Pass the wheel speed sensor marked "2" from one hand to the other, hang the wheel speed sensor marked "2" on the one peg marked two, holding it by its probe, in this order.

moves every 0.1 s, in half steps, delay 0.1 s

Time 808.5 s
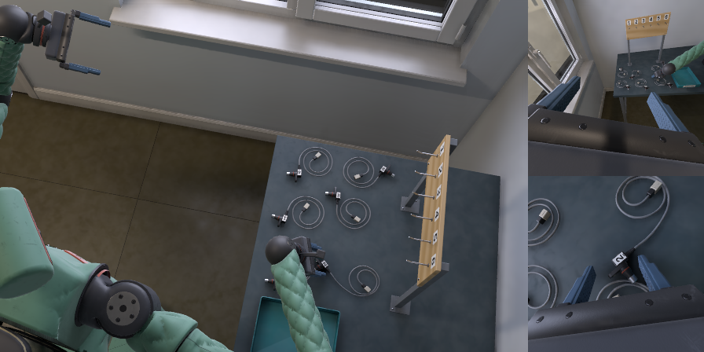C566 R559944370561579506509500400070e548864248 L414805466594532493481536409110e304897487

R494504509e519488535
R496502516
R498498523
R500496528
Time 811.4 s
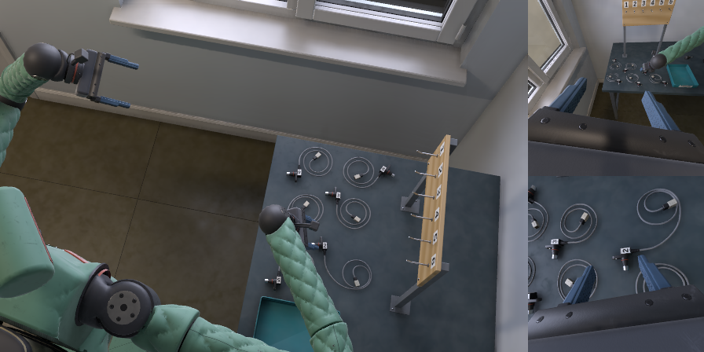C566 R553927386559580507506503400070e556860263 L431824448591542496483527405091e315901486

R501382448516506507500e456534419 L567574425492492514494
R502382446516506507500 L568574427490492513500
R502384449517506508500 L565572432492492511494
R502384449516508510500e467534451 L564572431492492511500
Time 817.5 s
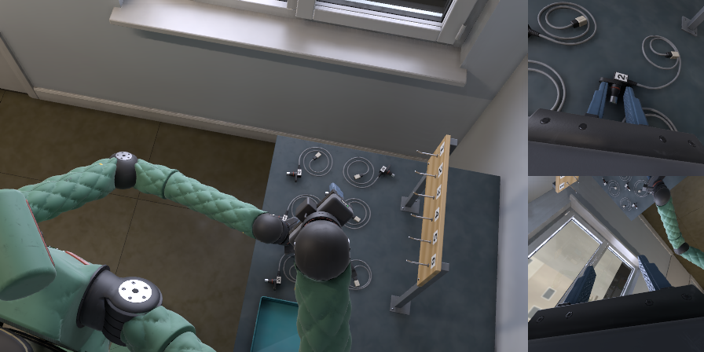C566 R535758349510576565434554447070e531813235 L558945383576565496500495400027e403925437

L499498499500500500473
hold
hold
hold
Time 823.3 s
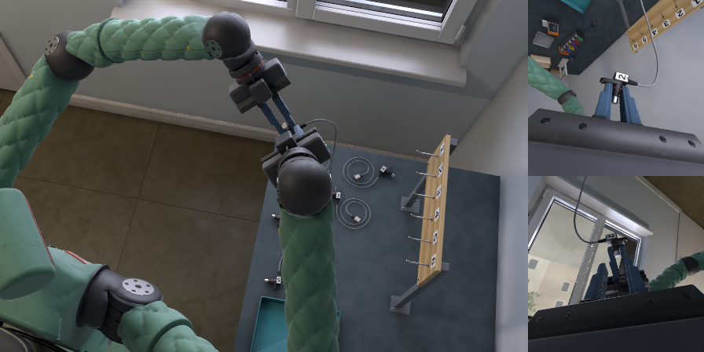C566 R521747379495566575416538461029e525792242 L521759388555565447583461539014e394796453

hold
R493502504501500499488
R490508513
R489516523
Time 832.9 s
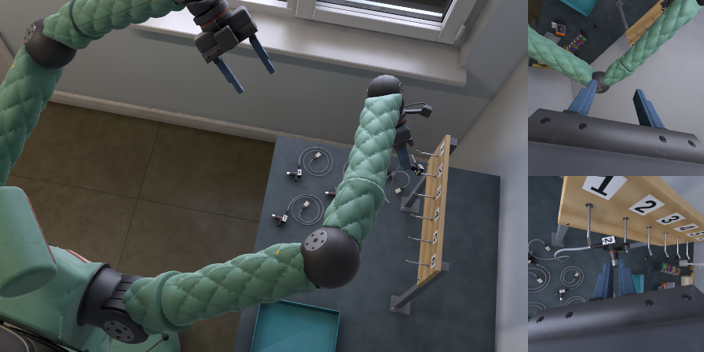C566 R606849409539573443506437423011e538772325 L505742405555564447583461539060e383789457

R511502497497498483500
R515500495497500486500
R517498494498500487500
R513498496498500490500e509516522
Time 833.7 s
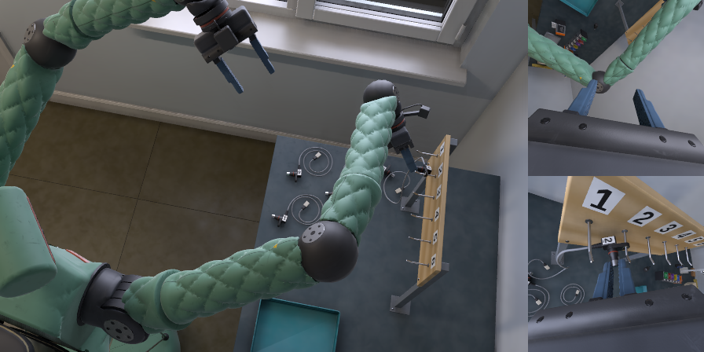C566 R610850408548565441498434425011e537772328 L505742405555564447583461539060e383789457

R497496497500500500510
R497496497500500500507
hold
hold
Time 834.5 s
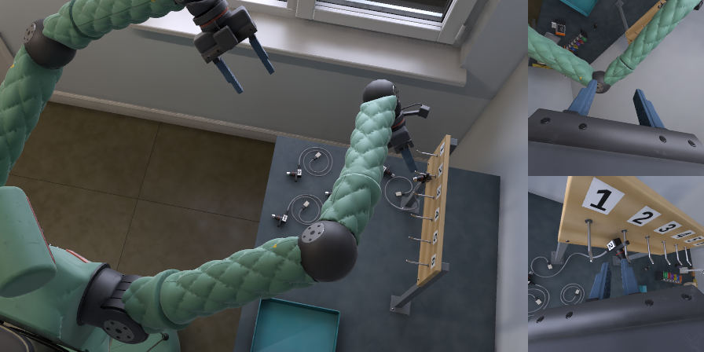C566 R610849408548565441498434425018e537772328 L505742404555564447583461539060e383789457

R469470523501500499521
R447466529
R427466532500500500539
R411466534
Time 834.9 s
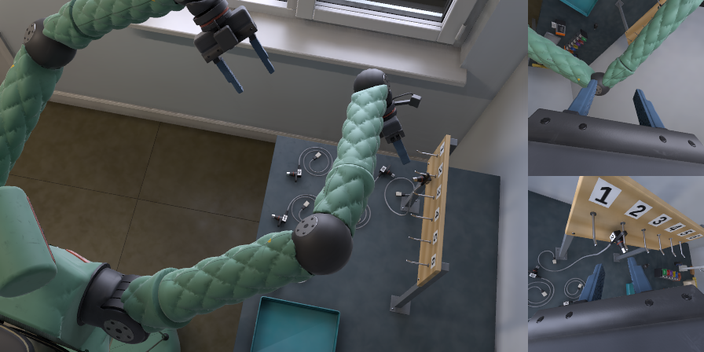C566 R600843415548565442498434424060e532767331 L505742405555564447583461539060e383789457

R409468534500500500510
R430476524
R454484516
R480492506
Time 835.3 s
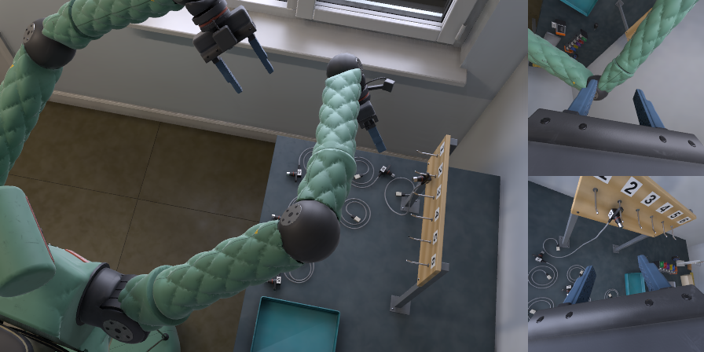C566 R585839421549565442498434425070e527762335 L505742405555564447583461539060e383789457

hold
R497496497
hold
hold
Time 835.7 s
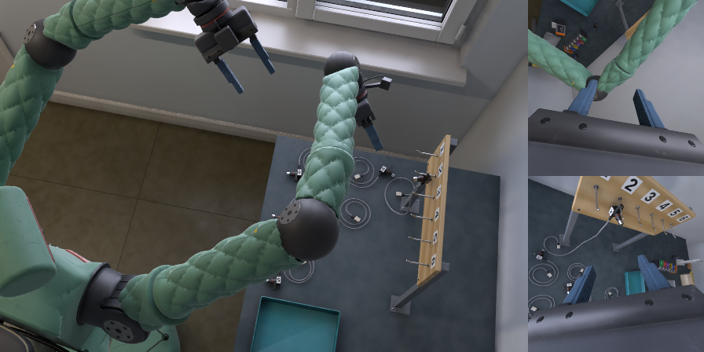C566 R585839421548565442498434425070e527762335 L505742405555564447583461539060e383789457

hold
hold
R497494497
hold
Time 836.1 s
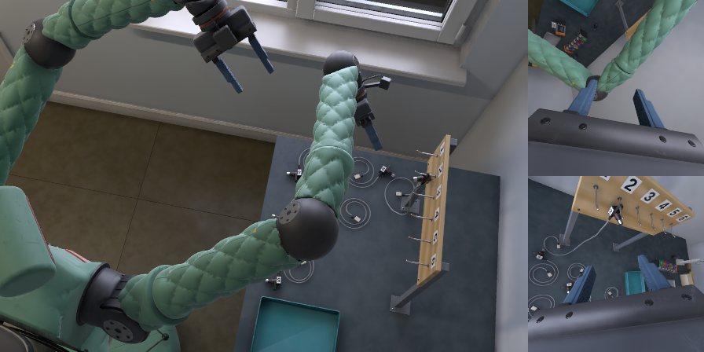C566 R584839421548565442498434425070e527762335 L505742405555564447583461539060e383789457

hold
R496496499
hold
hold
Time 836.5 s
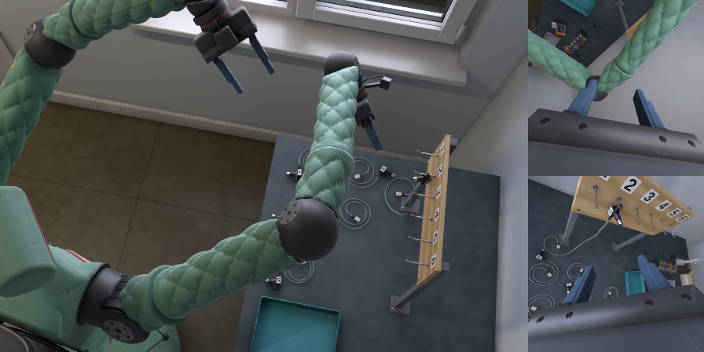C566 R584838421548565442498434425070e527762335 L505742405555564447583461539060e383789457

hold
hold
hold
hold
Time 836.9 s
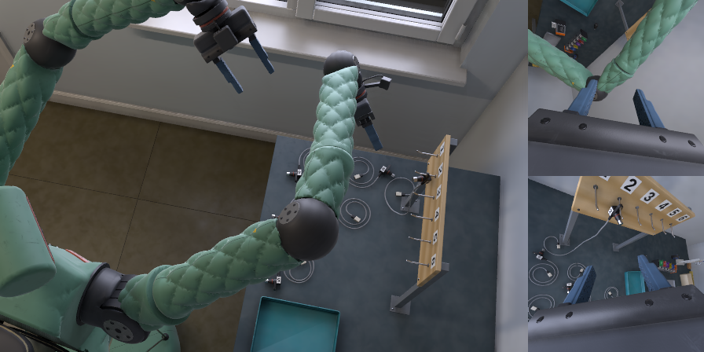C566 R584839421548565442498434425070e527762335 L505742405555564447583461539060e383789457

done
